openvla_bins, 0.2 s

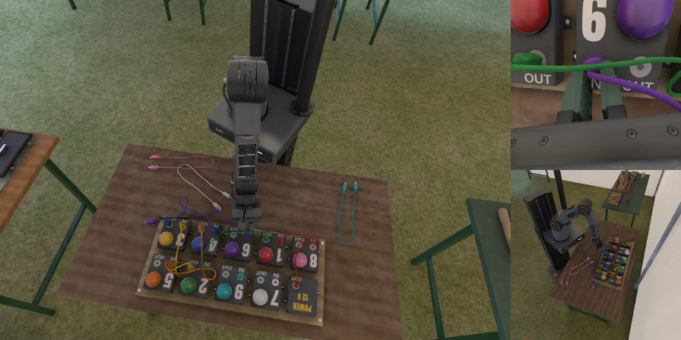R -29 204 1044, 1 89 46, -100 4 -6, 13. Base. Camera 1058, 3 -53 -84

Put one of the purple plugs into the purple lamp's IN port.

128 128 127 128 128 128 76 128 128 128
